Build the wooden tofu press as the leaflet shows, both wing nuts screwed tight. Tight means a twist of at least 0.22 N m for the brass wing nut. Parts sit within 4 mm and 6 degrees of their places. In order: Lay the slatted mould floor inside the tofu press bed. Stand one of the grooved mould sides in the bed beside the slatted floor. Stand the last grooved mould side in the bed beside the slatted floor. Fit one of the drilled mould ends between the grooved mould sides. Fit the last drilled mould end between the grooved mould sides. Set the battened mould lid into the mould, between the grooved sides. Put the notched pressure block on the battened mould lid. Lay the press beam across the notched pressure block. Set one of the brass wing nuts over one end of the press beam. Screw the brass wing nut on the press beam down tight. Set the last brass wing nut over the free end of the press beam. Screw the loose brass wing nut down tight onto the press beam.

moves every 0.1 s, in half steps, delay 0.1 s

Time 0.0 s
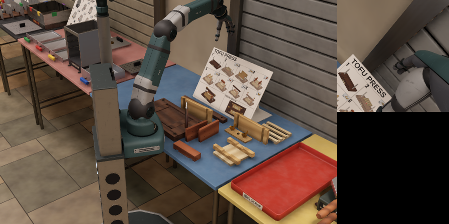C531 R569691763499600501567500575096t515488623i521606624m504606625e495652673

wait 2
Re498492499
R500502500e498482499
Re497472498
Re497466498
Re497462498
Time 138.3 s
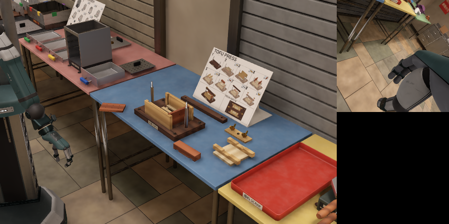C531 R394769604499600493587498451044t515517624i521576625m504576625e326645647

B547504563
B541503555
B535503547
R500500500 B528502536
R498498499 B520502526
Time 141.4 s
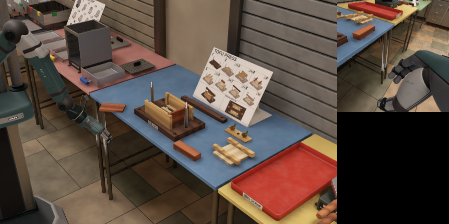C531 R426767651535582544567511427044t515517624i521576625m504576625e346644652

R495500561532520494500
R494500562532518494500
R494500562531518495500
R492500561532518496500
R491500563532518496500
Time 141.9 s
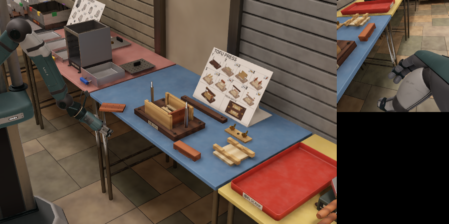C531 R426767665547567557556527422044t515517624i521576625m504576625e347645657

R488500563534516498500
R487500562533516499500
R487500562533516499500
R484500563534516500500
R484502563534514500500
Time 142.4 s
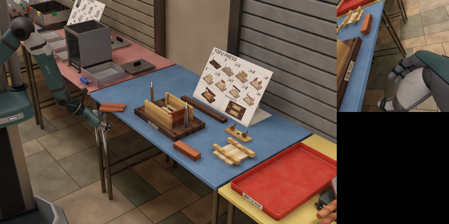C531 R423766682559546567544551426044t515517624i521576625m504576625e349646666

R482502561533514502500
R480500562535514503500
R477500562534514505500
R477500562534512505500
R478500561534512508500
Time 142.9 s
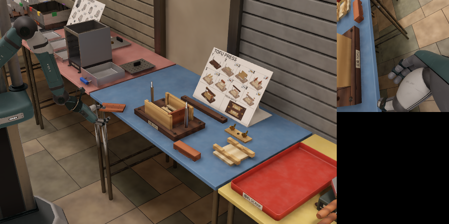C531 R419765697566528570535571439044t515517624i521576625m504576625e349648673

R476500559534512508500
R474500560534512508500
R472500559533512509500
R470500558535512510500
R468498558533510512500
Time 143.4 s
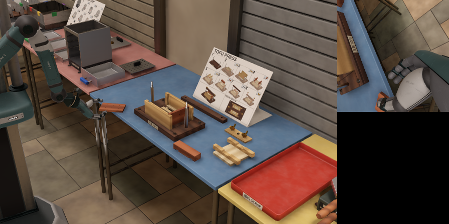C531 R413765713573510567523590462044t515517624i521576625m504576625e347649684

R468498558533510512500
R469498556532510514500
R473500547526508512500
R477500535519506509500
R486500519511502505500
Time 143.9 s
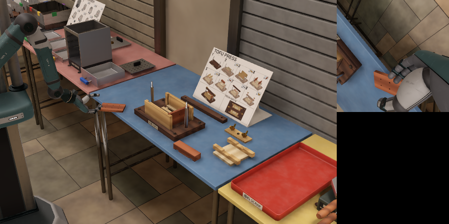C531 R406764726579500562510599486044t515517624i521576625m504576625e343650691

hold
hold
hold
hold
R500516500
R497538500
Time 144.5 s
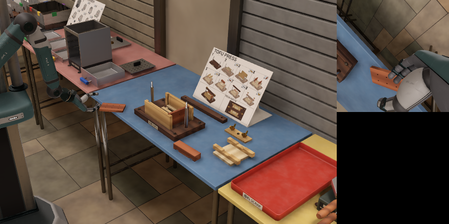C531 R405764727579499561509599489044t515517624i521576625m504576625e344651692

R497560500502500501500
R497570500
R500568503
R505558504
R506544505
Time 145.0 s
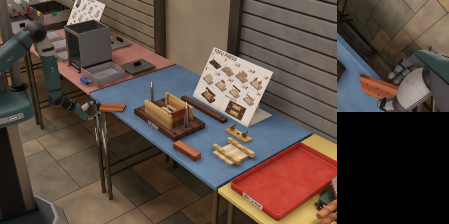C531 R405778728579500561508599490044t515517624i521576625m504576625e351662697

R505532504
R503518502
hold
hold
hold
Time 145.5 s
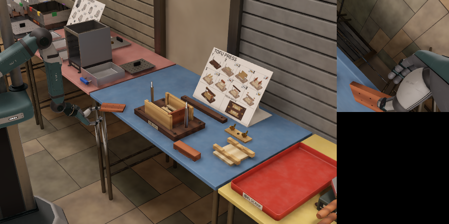C531 R406786728579499561508599490044t515517624i521576625m504576625e355669699

R506500505
R515498513
R525498520
R530500524
R533500526
R531500525
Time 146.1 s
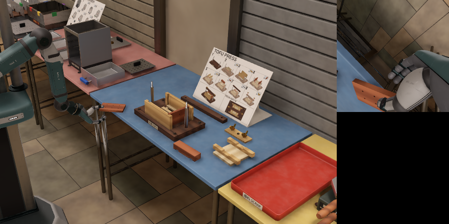C531 R410786732579499561508599490044t515517624i521576625m504576625e355670699

R526500522
R518500516500500500500
R513498512
R510498507
R505500504
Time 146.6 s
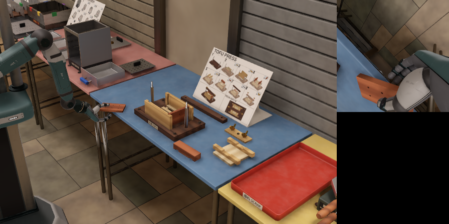C531 R417785737579499562508599491044t515517624i521576625m504576625e355671700

hold
hold
Rt500505500i500495500m500495500
hold
Rt500505500i500495500m500495500
Rt500504500i500495500m500495500
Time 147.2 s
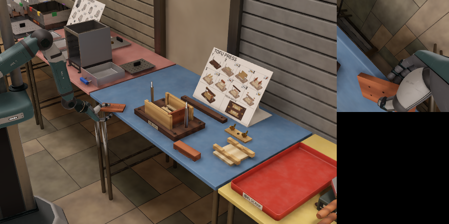C531 R417786738579499562508599490036t515521624i521572625m504572625e355671700

Rt500504500i500495500m500495500
Rt500504500i500495500m500495500
Rt500504500i500494500m500495500
Rt500505500i500494500m500495500
Rt500505500i500494500m500495500
